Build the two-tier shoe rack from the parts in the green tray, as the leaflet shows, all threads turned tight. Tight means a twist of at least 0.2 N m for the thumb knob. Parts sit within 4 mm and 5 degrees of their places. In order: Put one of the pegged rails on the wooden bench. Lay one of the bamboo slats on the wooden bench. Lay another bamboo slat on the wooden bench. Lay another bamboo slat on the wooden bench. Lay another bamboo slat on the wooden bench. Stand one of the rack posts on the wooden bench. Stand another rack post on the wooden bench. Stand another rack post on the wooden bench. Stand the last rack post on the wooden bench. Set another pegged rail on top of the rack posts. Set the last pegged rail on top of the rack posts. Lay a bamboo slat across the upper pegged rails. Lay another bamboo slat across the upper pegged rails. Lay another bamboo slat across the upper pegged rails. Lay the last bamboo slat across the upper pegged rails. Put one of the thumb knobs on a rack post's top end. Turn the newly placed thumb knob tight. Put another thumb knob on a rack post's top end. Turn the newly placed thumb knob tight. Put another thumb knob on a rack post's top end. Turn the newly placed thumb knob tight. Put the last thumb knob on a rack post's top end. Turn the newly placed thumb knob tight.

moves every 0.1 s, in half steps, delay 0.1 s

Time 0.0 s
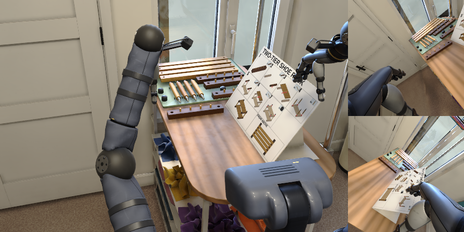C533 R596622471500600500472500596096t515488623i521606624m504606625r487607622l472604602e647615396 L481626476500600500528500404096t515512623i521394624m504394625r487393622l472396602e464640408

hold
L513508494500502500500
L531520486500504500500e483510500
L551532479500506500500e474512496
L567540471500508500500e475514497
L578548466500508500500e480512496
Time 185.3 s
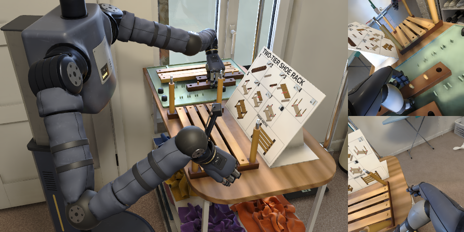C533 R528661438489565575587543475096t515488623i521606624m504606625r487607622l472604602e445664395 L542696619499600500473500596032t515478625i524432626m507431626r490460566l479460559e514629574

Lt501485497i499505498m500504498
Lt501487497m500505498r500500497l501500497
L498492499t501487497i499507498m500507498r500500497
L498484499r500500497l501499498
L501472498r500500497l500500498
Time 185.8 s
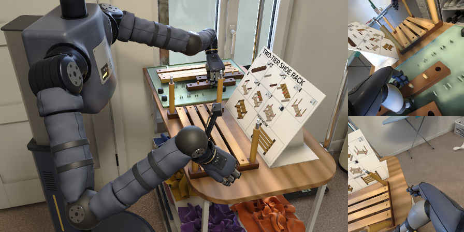C533 R528661438489565575587543475096t515488623i521606624m504606625r487607622l472604602e445664395 L542695619499600500473500596029t515476624i524431625m506431625r490460562l479460556e514628574

L501462498r500500497l500500498e512468492
L500450500e517448496
L500446500t500487497r500499497l500499498e516440498
L500464500e510458497
hold
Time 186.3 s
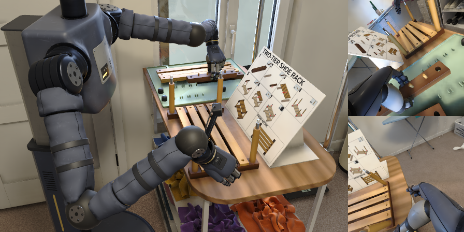C533 R528661438489565575587543475096t515488623i521606624m504606625r487607622l472604602e445664395 L542684619500600500473500596029t515476624i523431625m506431625r490460558l479459553e517619572

Lr500499499l500499499
hold
hold
Lr500498499l500500499
L503494508500494500500
L515490523500482500500e500474528
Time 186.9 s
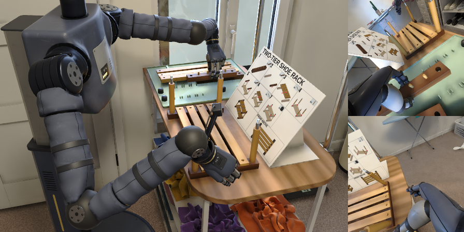C533 R528661438489565575587543475096t515488623i521606624m504606625r487607622l472604602e445664395 L542683619499600500473500596029t515476624i523431625m506431625r490458556l478458551e518617572

L525486536500472500500e497464535
L527484541500468500500e494474536
L527484541500468500500e492482536
L529482541501468498500
L530482540501466498500
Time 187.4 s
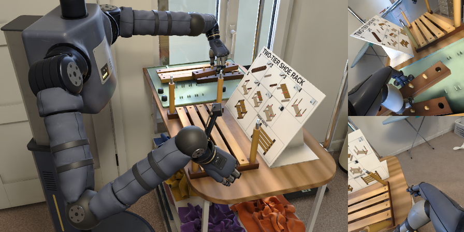C533 R528661438489565575587543475096t515488623i521606624m504606625r487607622l472604602e445664395 L548680627499600499451500587029t515476624i523431625m506431625r490457556l478458551e517611581

L530484540500466500500
L529484541500468500500
L529482541501468498500
L528484539503468499500
L525486536503472499500
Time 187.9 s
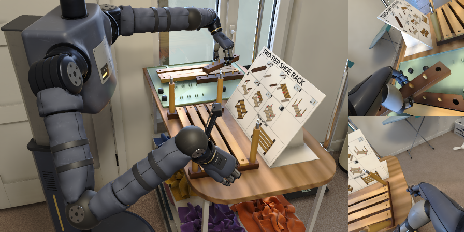C533 R528661438489565575587543475096t515488623i521606624m504606625r487607622l472604602e445664395 L556676639499600499427500568029t515476624i523431625m506431625r490457556l478458551e514608589

L518488524500480500500
L506494511500490500500
L501498503
hold
hold
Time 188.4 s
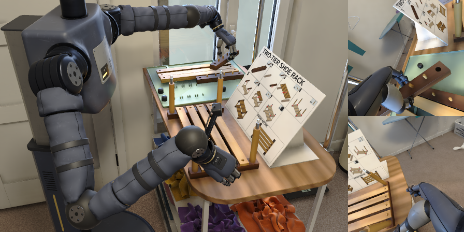C533 R528661438489565575587543475096t515488623i521606624m504606625r487607622l472604602e445664395 L560674644499600499417500556029t515476624i523431625m506431625r490457556l478458551e513607592

hold
hold
Le500526494
Le498546488
Le494558493
Le490554498
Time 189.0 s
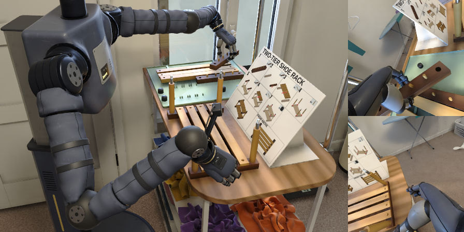C533 R528661438489565575587543475096t515488623i521606624m504606625r487607622l472604602e445664395 L560674644499600500418500557029t515476624i523431625m506431625r490457556l478458551e512612591

Le487552501
Le483550504
Le479548509
Le476546512
Le474544516
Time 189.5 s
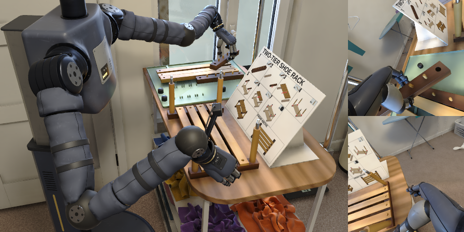C533 R528661438489565575587543475096t515488623i521606624m504606625r487607622l472604602e445664395 L560674644499600500418499557029t515476624i523431625m506431625r490457556l478458551e509626591

Le471540519
Le468536522
Le467532524
Le466530525
Le463526528
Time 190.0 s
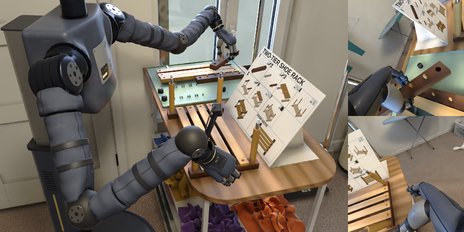C533 R528661438489565575587543475096t515488623i521606624m504606625r487607622l472604602e445664395 L560674644499600500418499557029t515476624i523431625m506431625r490457556l478458551e501636597

Le462520532
Le471512525
hold
hold
hold
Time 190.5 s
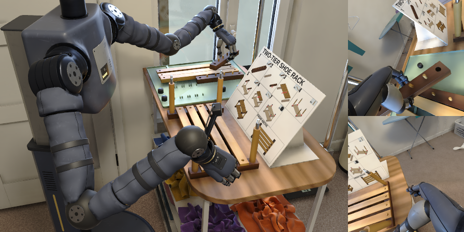C533 R528661438489565575587543475096t515488623i521606624m504606625r487607622l472604602e445664395 L560674644499600500418500557029t515476624i523431625m506431625r490457556l478458551e493641603

L496480488500508500500
L493458474500518500500
L489438461500526500500
L488428454500532500500
L488428454500532500500e497488512
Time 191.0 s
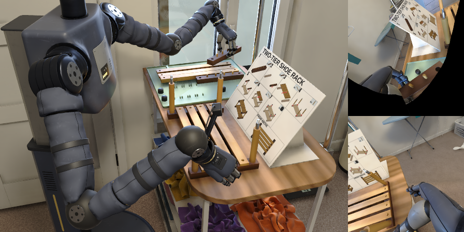C533 R528661438489565575587543475096t515488623i521606624m504606625r487607622l472604602e445664395 L558664638500600500427500568029t515476624i523431625m506431625r490457556l478458551e495640602

L491436458500528500500e471490540
L488438461498528499500e458482559
L485428456498532499500e461464562
L484420448497536501500e470448559
L486416443497538501500e478436551
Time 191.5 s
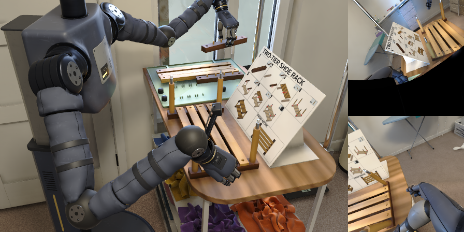C533 R528661438489565575587543475096t515488623i521606624m504606625r487607622l472604602e445664395 L556646626500600501449499586029t515476624i523431625m506431625r490457556l478458551e489635612

L486416443497538501500e488430541
L486420447496536499500e494428532
L486426454496532499500e497432525
L489436461497526501500e498436516
L492450471497520501500e503448510
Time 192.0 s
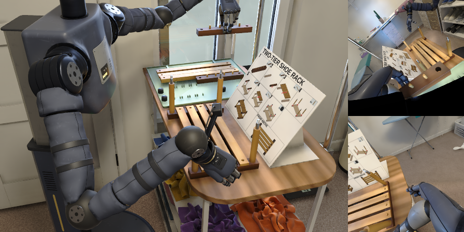C533 R528661438489565575587543475096t515488623i521606624m504606625r487607622l472604602e445664395 L552625612500600501480499598029t515476624i523431625m506431625r490457556l478458551e486618622

L495472485498512499500e500472504
hold
hold
hold
L500498500
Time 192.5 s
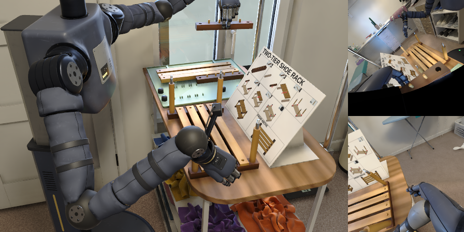C533 R528661438489565575587543475096t515488623i521606624m504606625r487607622l472604602e445664395 L551620609500600500488500599029t515476624i523431625m506431625r490457556l478458551e486611623

L501496498e493484508
Le481474514
L498498499e483472515
Le485478511
Le485474511
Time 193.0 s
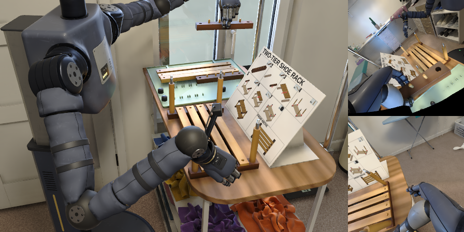C533 R528661438489565575587543475096t515488623i521606624m504606625r487607622l472604602e445664395 L551620609500600500488500599029t515476624i523431625m506431625r490457556l478458551e483606625

Le487474510
Le490476509
Re500502500 Le489478506
Le490478505
Le490476503
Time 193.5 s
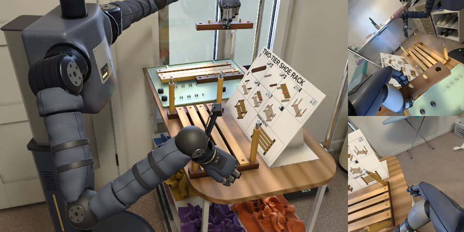C533 R528661438489565575587543475096t515488623i521606624m504606625r487607622l472604602e445664395 L551620609500600500488500599029t515476624i523431625m506431625r490457556l478458551e480600627

Le492474503
Le490480503
Le493484502
hold
hold
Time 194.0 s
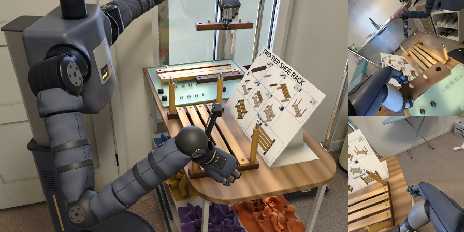C533 R528661438489565575587543475096t515488623i521606624m504606625r487607622l472604602e445664395 L551620609500600500488500599029t515476624i523431625m506431625r490457556l478458551e478594628

hold
L497496475
L496494449500498500500
L493498424
L493504409500498500500e495498502
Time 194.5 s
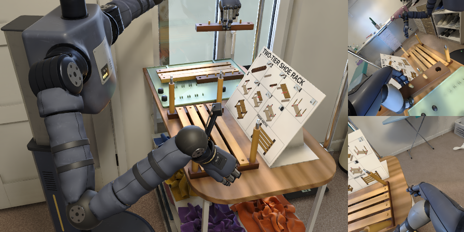C533 R528661438489565575587543475096t515488623i521606624m504606625r487607622l472604602e446664395 L551620602500600500487500599029t515476624i523431625m506431625r490457556l478458551e477594629

L493508398500498500500e500496500
L492510396e510498495
L492512396500498500500e514500493
L492514396e520498488
L492514394500498500500
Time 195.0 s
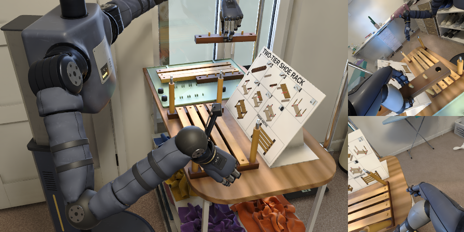C533 R528661438489565575587543475096t515488623i521606624m504606625r487607622l472604602e445664395 L549623575499600501485499599029t515476624i523431625m506431625r490457556l478458551e478594628

L492514394500498500500
L494514396499496497500
L493514398499496497500
L491514398500496500500e543490467
L492514396500496500500e544488464
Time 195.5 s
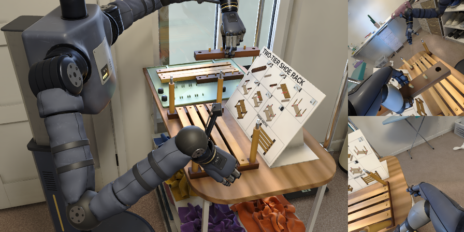C533 R528661438489565575587543475096t515488623i521606624m504606625r487607622l472604602e446664395 L547627546500600501483499598029t515476624i523431625m506431625r490457556l478458551e487594623

L492514396501496498500e547488458
L492516396e549492453
L492514396500498500500e552492445
L492516396500498500500e552492439
L491516398e549494436
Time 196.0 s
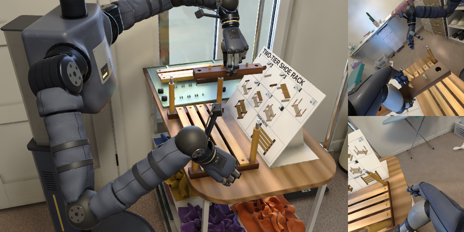C533 R528661438489565575587543475096t515488623i521606624m504606625r487607622l472604602e445664395 L545631518500600503480497598029t515476624i523431625m506431625r490457556l478458551e500591610

L491518398498498499500e547494430
L491520398e542490426
L491520398499498497500e539492423
L493524403501498498500
L493526409
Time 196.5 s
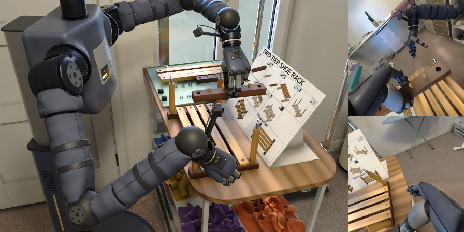C533 R528661438489565575587543475096t515488623i521606624m504606625r487607622l472604602e446664395 L542637490500600502478498598029t515476624i523431625m506431625r490457556l478458551e513589591

L493530424
L494528438498498499500
L495530457
L498528473e507508477
L498516488e503500486
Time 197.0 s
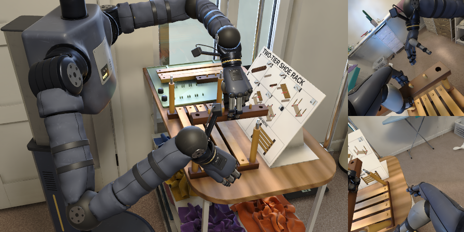C533 R528661438489565575587543475096t515488623i521606624m504606625r487607622l472604602e446664395 L541645473500600503478497597029t515476624i523431625m506431625r490457556l478458551e519592574

L499504497
hold
hold
hold
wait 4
L497504501
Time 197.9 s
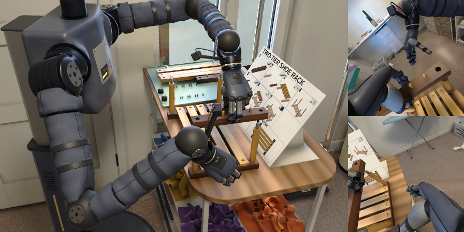C533 R528661438489565575587543475096t515488623i521606624m504606625r487607622l472604602e445664395 L541646472500600502477498597029t515476624i523431625m506431625r490457556l478458551e519592572

L495510502498500499500
L495510502
L497508501
L500514500
L500520500
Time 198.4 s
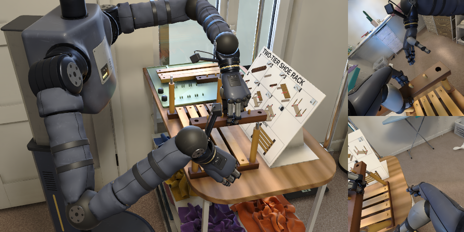C533 R528661438489565575587543475096t515488623i521606624m504606625r487607622l472604602e445664395 L540649472501600501477499597029t515476624i523431625m506431625r490457556l478458551e519593573

L498516499
hold
hold
hold
L500512500
L502524501
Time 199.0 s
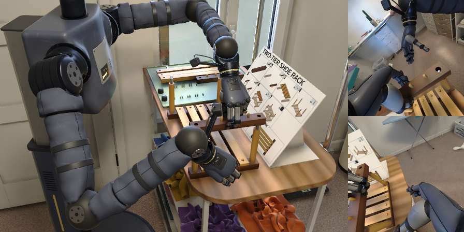C533 R528661438489565575587543475096t515488623i521606624m504606625r487607622l472604602e445664395 L540651472500600501477499597029t515476624i523431625m506431625r490457556l478458551e519595573

L500528500
L500522500t501490498i500505499m500505498
Lt500497500i500502500m500502500
Lt500501500i500499500m500499500
Lt500502500i500498500m500498500
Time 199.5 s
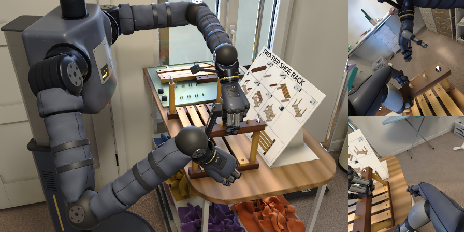C533 R528661438489565575587543475096t515488623i521606624m504606625r487607622l472604602e445664395 L540657472500600501477499597030t515476624i524431625m507431625r490457556l478458551e519598573

Lt500503500i500496500m500497500
L499500502t500504500i500496500m500496500
Li500496500m500496500r500502504l501501504
Lr500501504l500501503
Lr500502507l501502505
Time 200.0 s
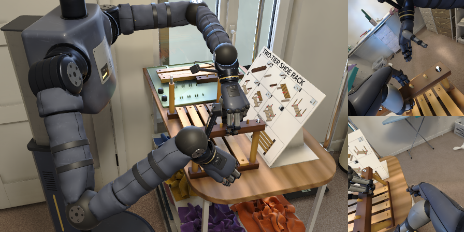C533 R528661438489565575587543475096t515488623i521606624m504606625r487607622l472604602e445664395 L540657472501600501477499597040t515481625i524426625m507426626r490458557l478459552e519598573

Lr500501504l500501503
Lr499500503l500500503
Lr500500502l500500503
Lr500500502l500500502
Lr500500502
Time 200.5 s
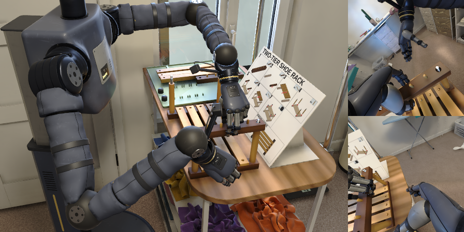C533 R528661438489565575587543475096t515488623i521606624m504606625r487607622l472604602e445664395 L540657472500600501477499597041t515482624i524425625m507425626r490459564l478460558e519598573

Lr500500502l501500501
L500496500t500499500m500501500
L500474500t500495499i500502499m500503499r500501500
L500450506t500498500i500502500m500502500e496470509
L505436532t500496499i500502500m500502499e490464531
L507438563t500501500m499500500e482470555
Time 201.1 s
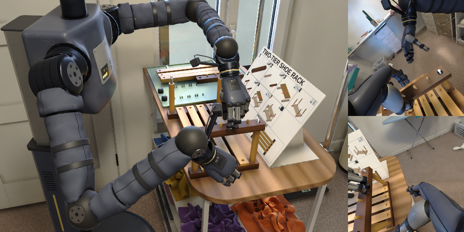C533 R528661438489565575587543475096t515488623i521606624m504606625r487607622l472604602e445664395 L540650473501600501478499597037t515479624i524427625m507427625r490460566l479460559e519595574

L512454589
L515472605m500499500
L517484610499500502500
L518490608e456506584
L518496606499498502500
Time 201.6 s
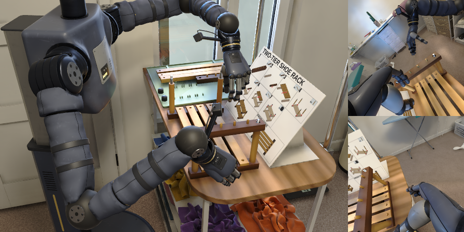C533 R528661438489565575587543475096t515488623i521606624m504606625r487607622l472604602e445664395 L544641499501600500477500597037t515479624i524427625m506427625r490460566l479460559e512592594

L518496606
L518500608
L519502609e451512558
L518506608e452510552
L516508607e451510547
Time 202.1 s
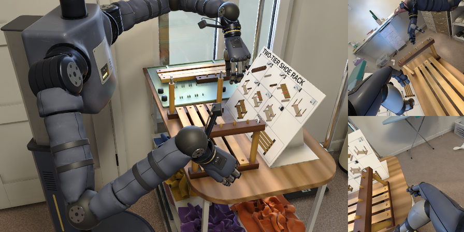C533 R528661438489565575587543475096t515488623i521606624m504606625r487607622l472604602e445664395 L549640528500600500476500597037t515479624i524427625m506427625r490460566l479460559e498596613

L513510608e451510543
L511512608e456510536
L511514610e454510534
L511514610e459508529
L509516607e463508524
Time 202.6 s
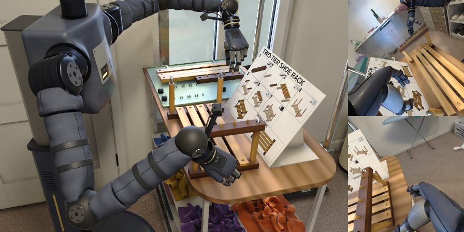C533 R528661438489565575587543475096t515488623i521606624m504606625r487607622l472604602e445664395 L553644558500600500476500597037t515479624i524427625m506427625r490460566l479460559e485599624

L508518606e467506519
L507518608
L507520608500500500500
L505520607
L505522607
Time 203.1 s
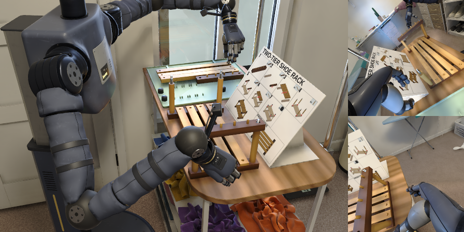C533 R528661438489565575587543475096t515488623i521606624m504606625r487607622l472604602e445664395 L555649587500600500476500597037t515479624i524427625m506427625r490460566l479460559e477601629

L505524607
L504526605
L503528602e512500496
L503532600
L503532589
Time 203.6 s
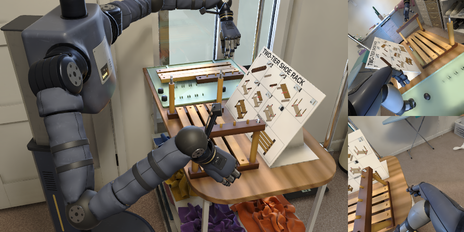C533 R528661438489565575587543475096t515488623i521606624m504606625r487607622l472604602e445664395 L556656615500600499476501597037t515479624i524427625m506427625r490460566l479460559e476602630

L502534576
L501536558
L500534539
L502522518
hold
